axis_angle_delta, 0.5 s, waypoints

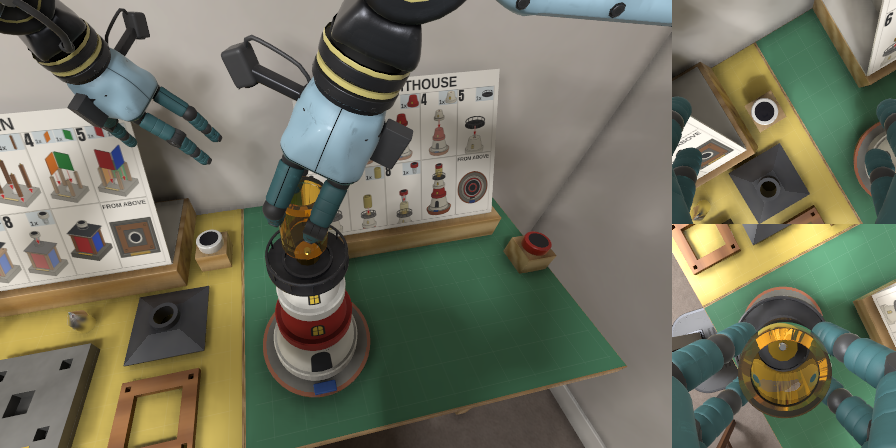R 357 26 1110, 10 33 -94, 96 -29 0, 32, tips 19 -24 130, 19 25 130, -19 25 131, -19 -25 130. L 531 228 1083, 40 -15 -91, -36 -93 0, 112, tips 18 64 131, 19 -64 131, -19 -64 131, -19 64 131. Base. Camera 132 0 1331, 67 -2 -74, -3 -100 0

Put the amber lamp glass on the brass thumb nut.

right position: 0.0 0.0 -1.9; rotation: 0.95 -0.31 -0.01 0.4; gripper: 1.9; thumb: 0.0 2.3 -0.9; index: 0.0 -3.6 -1.7; middle: 0.0 -3.7 -1.8; ring: 0.0 3.7 -1.8
left position: 0.0 0.0 0.0; thumb: 0.0 0.0 0.0; index: 0.0 -0.1 0.0; middle: 0.0 -0.1 0.0
base: 0.0 0.0 0.0
